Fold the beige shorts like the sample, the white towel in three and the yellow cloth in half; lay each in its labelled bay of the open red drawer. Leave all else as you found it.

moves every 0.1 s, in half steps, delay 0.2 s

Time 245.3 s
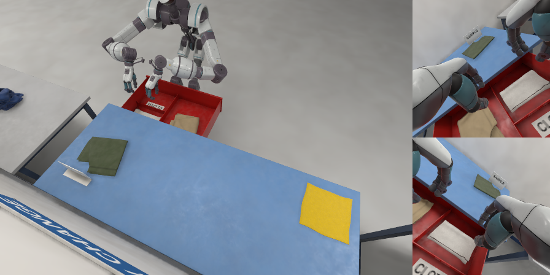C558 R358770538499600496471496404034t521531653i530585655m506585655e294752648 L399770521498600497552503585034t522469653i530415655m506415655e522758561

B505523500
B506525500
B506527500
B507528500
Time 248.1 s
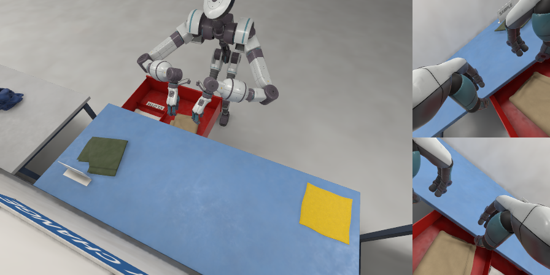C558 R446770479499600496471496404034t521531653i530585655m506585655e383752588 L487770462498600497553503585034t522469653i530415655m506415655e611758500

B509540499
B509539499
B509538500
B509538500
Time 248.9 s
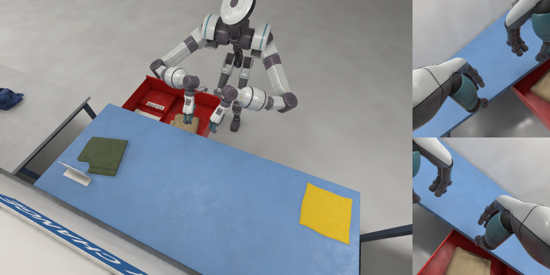C558 R473770460499600496471496404034t521531653i530585655m506585655e410752570 L515770443498600497553503585034t522469653i530415655m506415655e639758482

B507532500
B507530500
B507528500
B507527500
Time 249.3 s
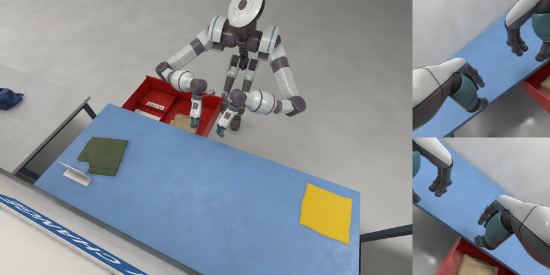C558 R484770453499600496471496404034t521531653i530585655m506585655e419752564 L525770436498600497553503585034t522469653i530415655m506415655e647758476

B506525500
B505524499
B505522500
B505520500
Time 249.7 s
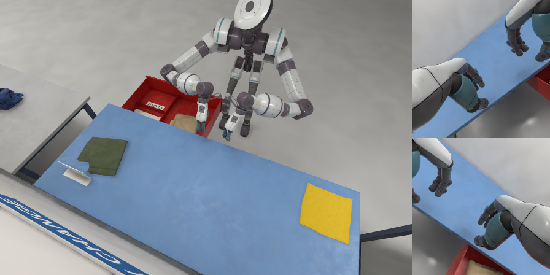C558 R494770446499600496471496404034t521531653i530585655m506585655e431752556 L536770429498600497553503585034t522469653i530415655m506415655e659758468

B505518500
B504517500
B503515500
B503513500
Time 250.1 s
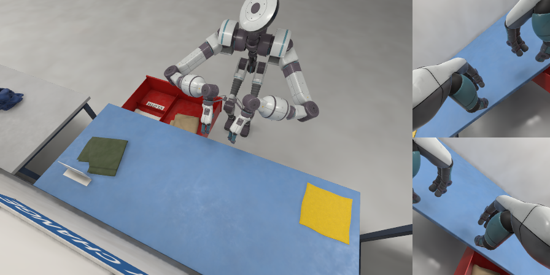C558 R501770441499600496471496404034t521531653i530585655m506585655e437752552 L543770424498600497553503585034t522469653i530415655m506415655e666758463

B503511500
B502508500
B501506500
B501505500
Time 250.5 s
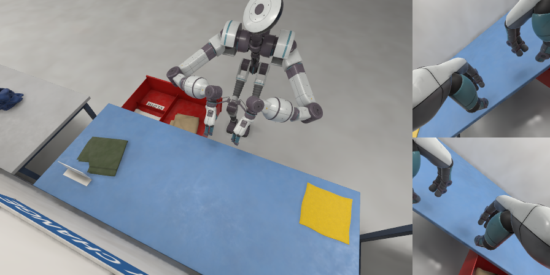C558 R506770438499600496471496404034t521531653i530585655m506585655e441752549 L547770421498600497553503585034t522469653i530415655m506415655e670758461

hold
hold
B501501500
B501504500
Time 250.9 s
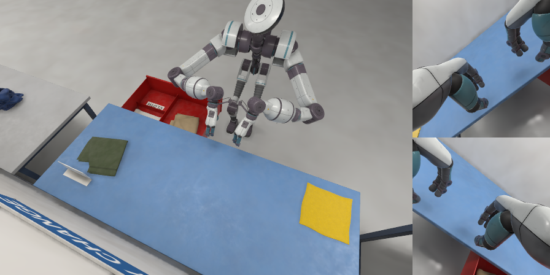C558 R507770438499600496471496404034t521531653i530585655m506585655e443752548 L549770420498600497553503585034t522469653i530415655m506415655e671758460

B502506500
B502508500
B503510499
B504513499
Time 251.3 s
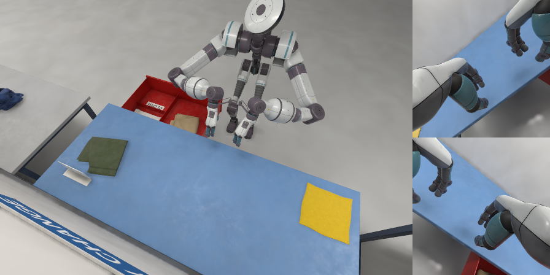C558 R508770437499600496471496404034t521531653i530585655m506585655e444752547 L550770420498600497553503585034t522469653i530415655m506415655e672758459

B505514499
B505516500
B505518500
B506520499
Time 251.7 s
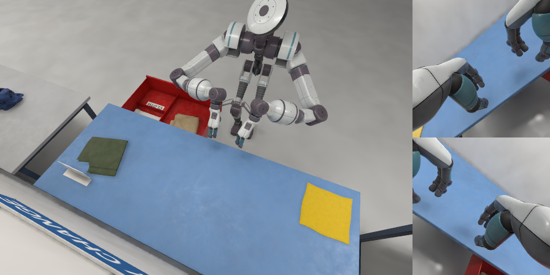C558 R512770433499600496470496405034t521531653i530585655m506585655e449752543 L554770416498600497553503585034t522469653i530415655m506415655e677758455

B507522499
B508524499
B508525499
B508527499
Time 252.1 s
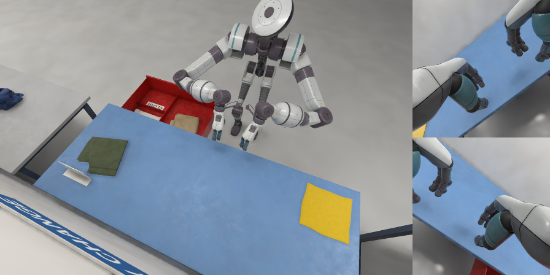C558 R519770428499600496470496405034t521531653i530585655m506585655e456752538 L560770411498600497553503585034t522469653i530415655m506415655e684758449

B509529499
B509530499
B510531499
B510533499
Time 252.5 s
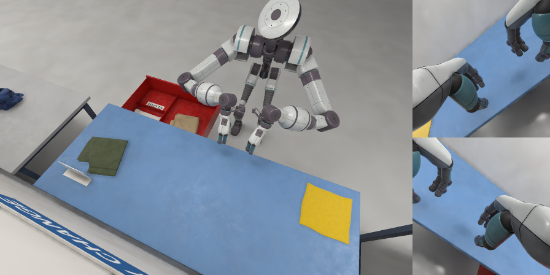C558 R528770421499600496470496405034t521531653i530585655m506585655e466752531 L569770403498600497553503584034t522469653i530415655m506415655e693758441

B511534499
B511536499
B511537499
B512538499
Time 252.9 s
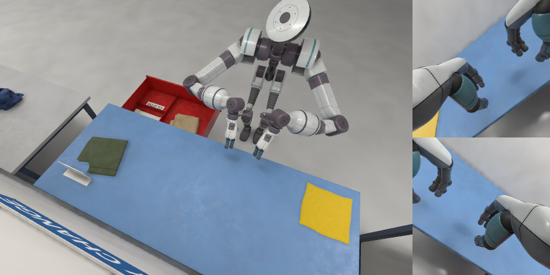C558 R539770412499600496470496405034t521531653i530585655m506585655e477752522 L580770394498600497554503584034t522469653i530415655m506415655e704758431

B512538499
B512539499
B513540498
B513541498
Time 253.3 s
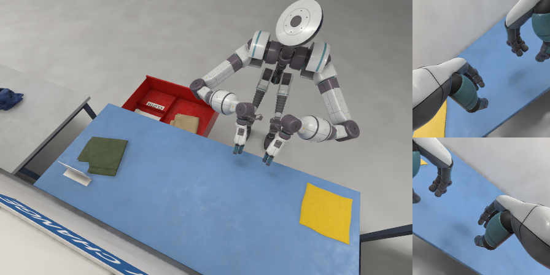C558 R551770402499600496469496405034t521531653i530585655m506585655e490752512 L593770384498600497554503584034t522469653i530415655m506415655e717758421

B513541498
B513542499
B513542499
B513542499
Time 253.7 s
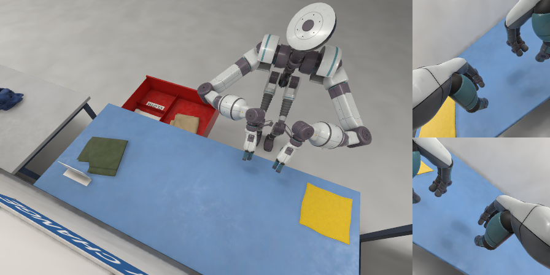C558 R565770391499600496469496405034t521531653i530585655m506585655e504752501 L606770373498600497554503584034t522469653i530415655m506415655e730758409

B513542498
B513543498
B513543499
B513542499
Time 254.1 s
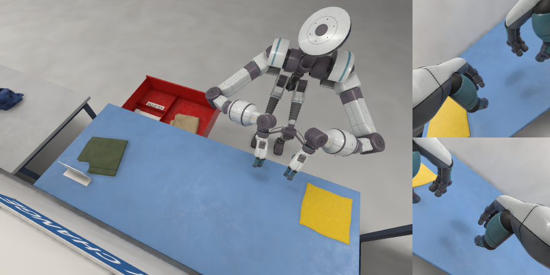C558 R577770381499600496469496405034t521531653i530585655m506585655e514752493 L618770363498600497555503584034t522469653i530415655m506415655e741758400

B514542499
B513542498
B513541498
B513540499
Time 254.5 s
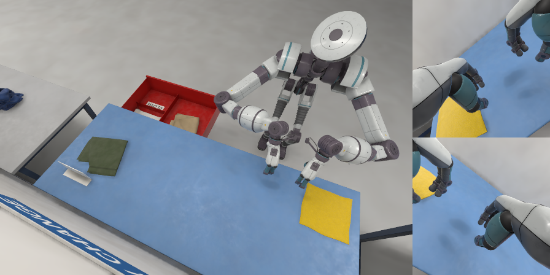C558 R592770368499600496468496405034t521531653i530585655m506585655e532752479 L633770350498600497555503583034t522469653i530415655m506415655e758758385

B512539499
B512539499
B512538499
B512537499
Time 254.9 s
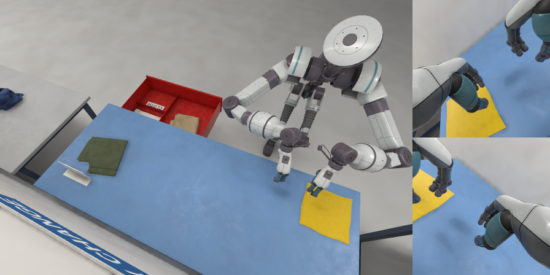C558 R605770357499600496468496405034t521531653i530585655m506585655e545752469 L646770339498600497555503583034t522469653i530415655m506415655e771758373

B511536499
B511535498
B510533499
B510532499
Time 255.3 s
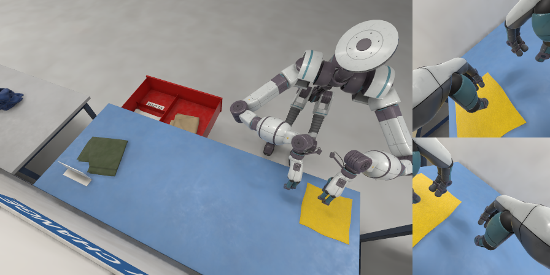C558 R617770347499600496468496405034t521531653i530585655m506585655e557752459 L658770329498600497556503583034t522469653i530415655m506415655e782758363

B509531499
B509529499
B509527499
B508526499
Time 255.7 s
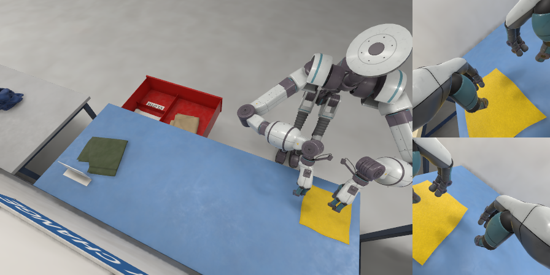C558 R627770339499600496467496406034t521531653i530585655m506585655e568752451 L668770320498600497556503583034t522469653i530415655m506415655e792758354

B507524499
B507522499
B507520499
B506519499
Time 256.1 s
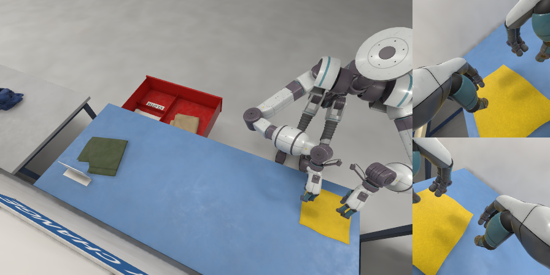C558 R635770332499600496467496406034t521531653i530585655m506585655e576752444 L676770313498600497556503583034t522469653i530415655m506415655e800758347

B505517500
B504515500
B504513500
B504511499
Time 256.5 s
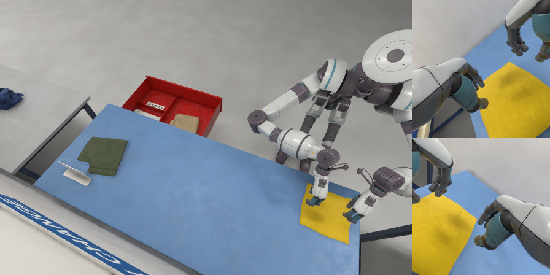C558 R641770327499600496467496406034t521531653i530585655m506585655e581752439 L681770308498600497556503583034t522469653i530415655m506415655e806758342

B503508500
B502506500
B501504500
hold
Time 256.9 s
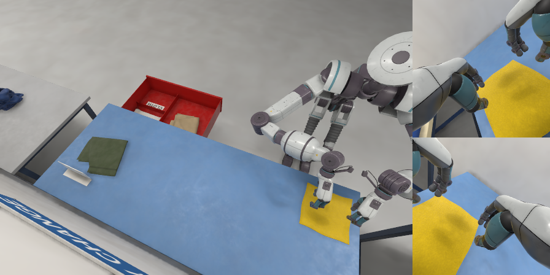C558 R644770324499600496467496406034t521531653i530585655m506585655e584752437 L685770305498600497556503583034t522469653i530415655m506415655e809758339

hold
hold
hold
hold
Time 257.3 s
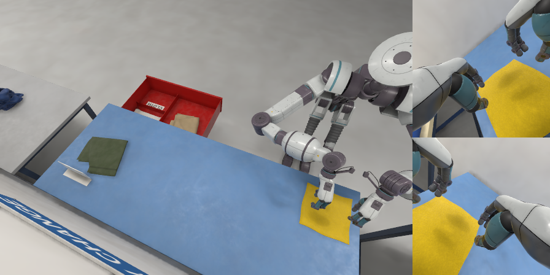C558 R644770324499600496467496406034t521531653i530585655m506585655e585752437 L685770305498600497556503583034t522469653i530415655m506415655e809758339

L502502500
R502510500i500501500 L502510500i500499500m500499500
R504520502500502500500t500499500m500501500 L504520500t500501500i500498500
R506534502 L508534500
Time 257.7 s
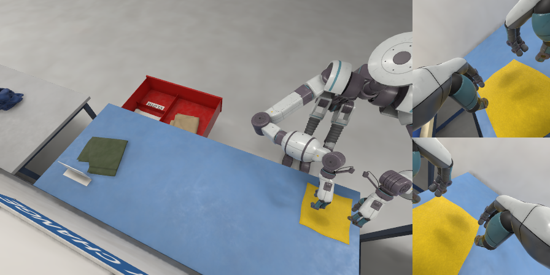C558 R644770324499600496467496406034t521531653i530585655m506585655e585752437 L685770305498600497556503583034t522469653i530415655m506415655e809758339

R508542500502504500500i500501500 L512542500500498500500t500502500m500499500
R510546500502504500500t501498500i500502500m500502500 L512548500i499499500m500498500
R510548502500504500500i500501500m500501500 L510548500
R508548502500504500500t500498500i500502500m500502500 L510548500t500502500i500498500
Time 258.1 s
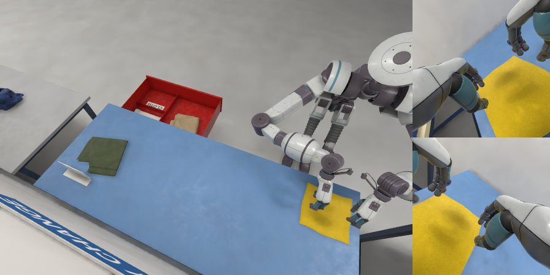C558 R646777324499600497465497407036t521530653i530586655m506586655e586757437 L687777305498600497556503583037t521471653i530413655m506414655e812762342

R508546502500504500500i500501500e506516504 L510546500500498500500t500501500m500499500
R506546502t500499500 L508548500t500501500
R502546502 L504548500e514514512
R500540500 L502540502
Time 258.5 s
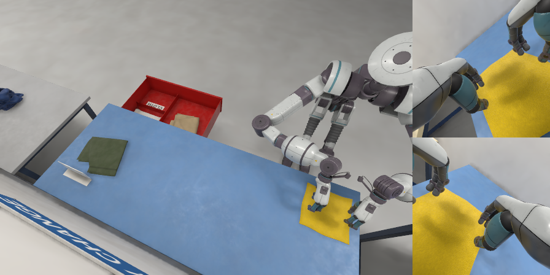C558 R647787324499600497462497407040t521528653i530588655m506588655e587761439 L689787305498600497555503583040t521472653i530412655m506412655e815766345

R500530500 L502528500
R502516500
L500504500
hold
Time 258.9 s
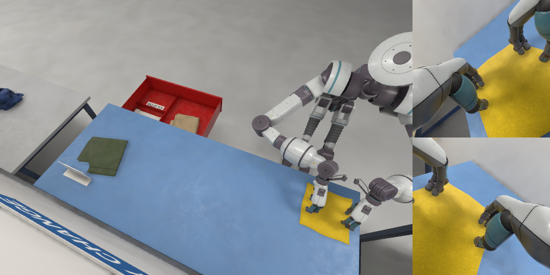C558 R648795324499600497462497407040t521528653i530588655m506588655e588764441 L689795305498600497555503584040t521472653i530411655m506412655e817768347

hold
hold
hold
L498502500
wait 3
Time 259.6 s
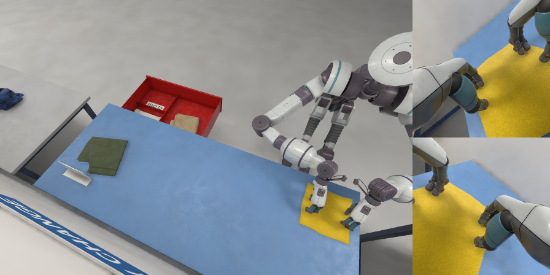C558 R648795324499600497462497407040t521528653i530588655m506588655e588764441 L689795305498600497555503584040t521472653i530411655m506412655e816768347

R500502500 L500502500
R500508500502500500500 L500508500
R500512500 L500512500
R500510500 L500510500
R500508500 L500508500
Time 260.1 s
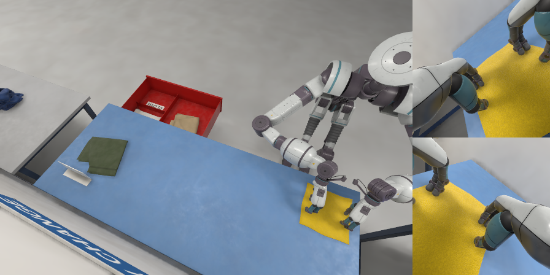C558 R648796324499600498462498407040t521528653i530588655m506588655e588764440 L689796305498600497555503583040t521472653i530411655m506412655e816768347

R500508500
R500508500
Li500501500
hold
Lt501501501i499501500
Rt500502500i500498500m500499500 Lt500499500i500502500m500501500
Rt500506499i500496499m500498499 Lt501494499i500505499m500503499
Rt501509499i500494499m500496499 Lt501489498i500508499m500504499
Rt501509498i500494499 Lm500504499
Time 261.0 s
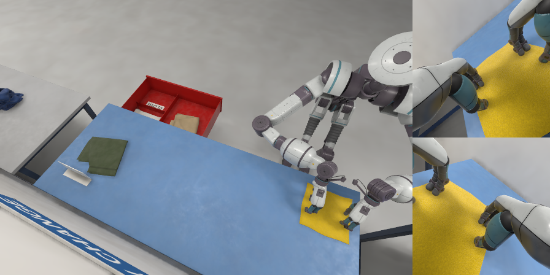C558 R648797325499600498462498407040t521528653i530588655m506589655e589765441 L689796305498600497555503583039t521472653i530412655m506412655e816769347

R500508498t501511497i500493498m500496499 Lt501487497i500508498m500505499
Rt501510498i500493499m500496500 Lt501491498
Rt501511497i500492498m500495499 L502508500t501493499i500505499m500504500
Rt500509498 Lt500498500
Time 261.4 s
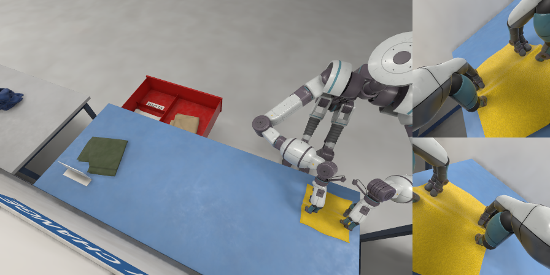C558 R648797324499600498462498407025t522538651i530582653m506585654e589765441 L689797305498600497555503583023t522461651i530420654m506416653e816769347

R500506502t500509498i500493498m500495499 Lt500496499i500504499m500503500
R498506500t500504500i500496500m500497500 L500506498498500500500t500497500i500504500
R498508500498500500500t500505499i499495499m500496500 Lt500497500m500503500
Rt500503500i499496500 L500508500i500503500
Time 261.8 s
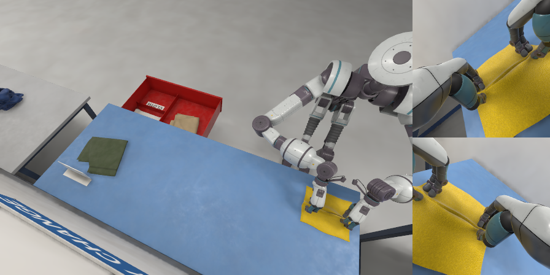C558 R648797325499600498462498407006t523550649i530574652m506578652e589765441 L689797305498600497555504583010t523454650i530425652m506421653e817769347

Ri500495499m500497500 Lt500495499i500505499m500503500
Rt500501500i500496499 L502508498500500500500t500496499
Rt500504499i500494499m500497500 L502508498t500495499i499505499m500503500
R500508500500502502500t500503499i500495499m500498500
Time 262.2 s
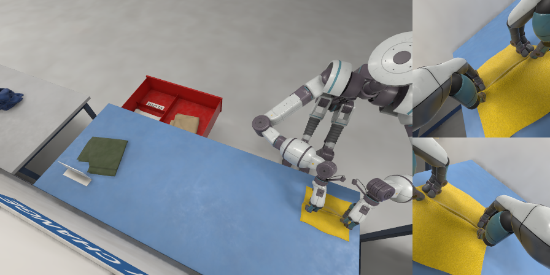C558 R648797324499600496462496407004t523550650i530573653m506575652e589765441 L689797305497600496555505583005t523452650i530427653m506424653e817769347

Rt501509497i500491497m500497499 L500508498500500500500t501490497i499508497m500504499
R498508500500500500500i500491497m500497499
R498508500t501513495i499488496m500495498 L502508498498500500500t502486495i500511496m500505499
R498508500500500500500t501514495 Li500512496
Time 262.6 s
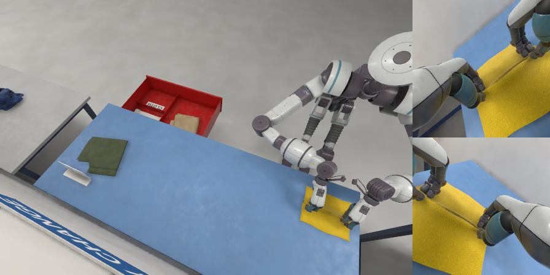C558 R648797324498600496461495408002t523550649i530572653m506574653e589765441 L689797305497600495555505583003t522451650i529428653m506427653e817769348

R500508500498500502500t501514495i499487496 Lt502485494i500513496m500504499
Rt502515495m501496499 L502508498500500502500t502484494m500504499
Ri500486495m501495499 Lt502483494i500514496m500505499
R498508500500500500500t502515494 L502508498498500500500i500514495
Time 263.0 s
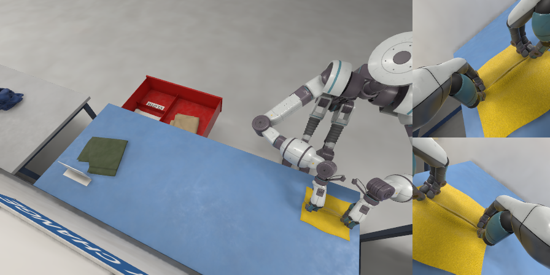C558 R648797325498600495462494408000t523552649i529572653m506571652e589766442 L689797305497600494555507583001t523450650i530429653m506429652e818769348

Rt502516494i500485495m500495499 Lt502482493m500505498
R498510500498500502500 L500510500498498500500t501481493i499515495m501506498
Rm500495498
Rt501517493i499484494m500494498 L502508500500500500500i499515494
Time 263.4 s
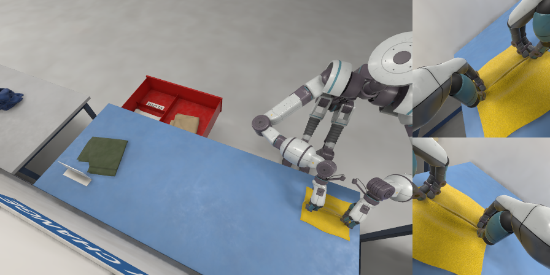C558 R648797325498600494462493408000t523552650i530572654m506570653e588766442 L689797305496600493555508583000t523450651i531430654m506430653e818770348

R498508498 Lt501480492i499516494m500507498
Rt501518493 L500510498
Lm500507497
Ri500484494 Lt501479492i499517494
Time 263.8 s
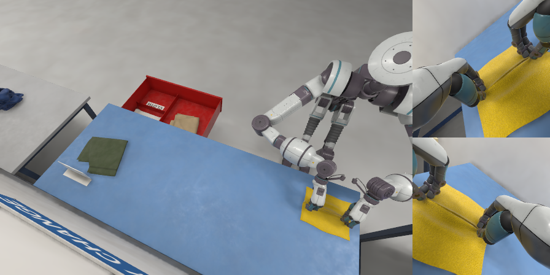C558 R648797325497600492462492408000t523552650i529571654m506569653e588766443 L689797305495600492555509583000t523450651i531430654m506431653e818770348

hold
Ri500483494 Li499517493
Rm500494498 Lt502478491m500507497
Rt502519492 L502508500
R498504500m500494497 L502504500
R498496500i499483493 L500498498
R498490498 L500490498
R498482498 L500482500i498517493m501507497
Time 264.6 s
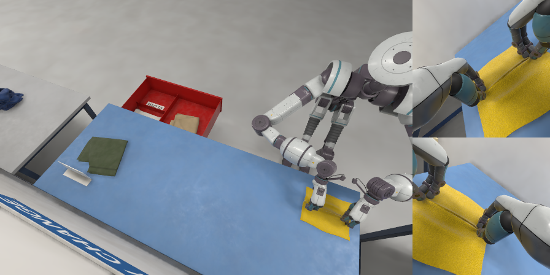C558 R648797325497600493462492408000t523552651i530570654m506568653e588766443 L689796305495600493555509583000t523450652i531431654m505432653e818770348

R500474500 L502474500
R500468502 L500470500
R500466500 L500466500
R498468500 L500466500
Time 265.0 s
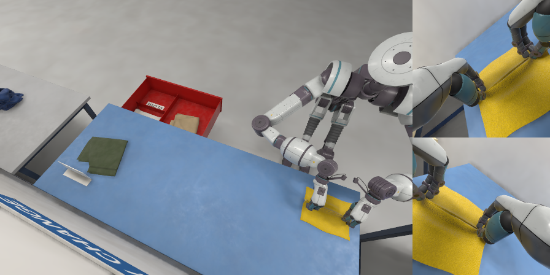C558 R648793324497600493462492408000t523552651i530570654m506568653e588765442 L689793305495600493555509583000t523450652i530431654m506432653e818769347

R500470500 L500468500
R500476500 L500478500
hold
hold
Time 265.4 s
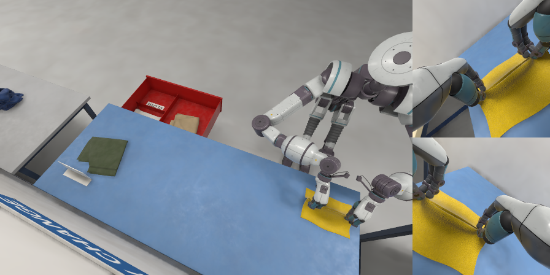C558 R648786325497600493462492408000t523552651i530570654m506568653e588762440 L689785305495600493555509583000t523450652i529431654m506432653e817766346

L500500500
hold
hold
L498500500
R502500498t501517493i499485494m501496498 Lt502480492i500515494m500506497
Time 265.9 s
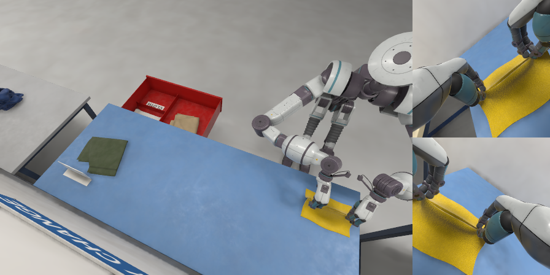C558 R648785325497600493462492408000t523552651i530570654m506568653e588762439 L689785305495600493555509583000t523450652i529431654m506432653e817766345

Rt500506498i499493497m501500500 Lt500491497i500508497m500501499
Rt499494501i499501499m500505501 Lt499504500i500499499m500495500
Rt499490502i500504500m500507501 Lt499508501i500495500m500494501
Rt499489503i500505501m500506502 Lt499509501i500495500m500494501
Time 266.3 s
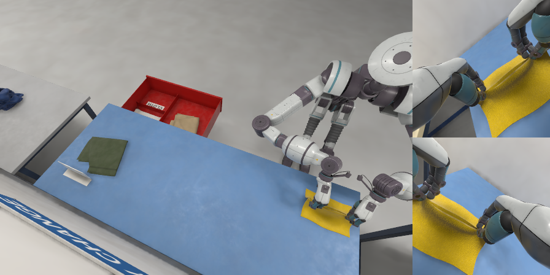C558 R648785324497600493462492408000t522551651i530570654m506569653e588762439 L689785305495600493555509583000t522451652i530430654m506430654e816766345

Rt499493502m500503501 Lm500497501
Rt500495501i500504501m500503501 Lt500505500i500496500m500497500
Lt500503500m500498500
Ri500502500m500502500 Lm500498500
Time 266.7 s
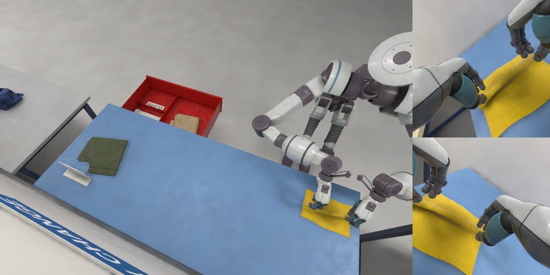C558 R648785324497600493462492408014t521540654i530575655m506575655e588762439 L689785305495600493555509583014t521459653i530425654m506425654e816766345

hold
hold
hold
Rt500498500i500502500m500503500 Lt500503500i500497500m500497500
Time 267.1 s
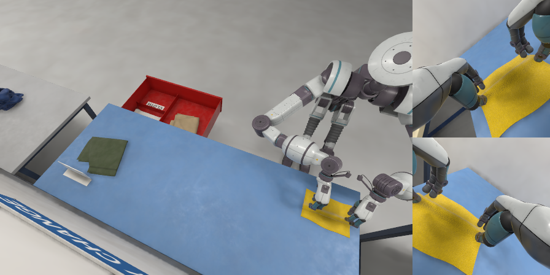C558 R648785324497600493462492408018t522539654i530577655m506577655e588762439 L689785305495600493555509583018t521461653i530423654m506423655e816766345

Rt500497500i500503500
hold
hold
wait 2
Rt500498500i500502500m500502500 Lt500503500i500497500m500497500
